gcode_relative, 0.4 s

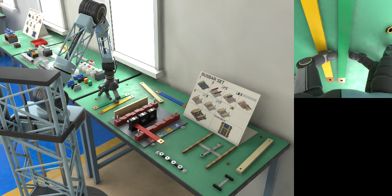R 601 -110 5, -1 -1 -100, 59 81 -1, 31, tips 0 -28 158, 30 125 157, 0 26 160, -30 125 157. Base. Camera -1123 -823 1066, 84 23 -49, 24 -97 -4

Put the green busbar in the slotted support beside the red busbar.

G91 G1 X0.0 Y0.0 Z1.9 A0.0 B0.0 C0.0 S7.0
M100 (thumb) 0.0 2.1 -1.4
M100 (index) 0.0 -1.0 0.9
M100 (middle) 0.0 -7.4 -2.5
M100 (ring) 0.0 -2.1 2.2
